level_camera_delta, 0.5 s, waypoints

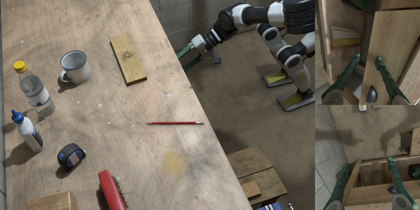R 115 868 1297, 0 100 0, 30 0 -96, 124. L -12 1001 930, -80 54 -25, -52 -84 -16, 52. Camera 1731, -7 80 60, 100 9 0

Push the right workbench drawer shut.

R500500500500500500500 L465499489500500501501
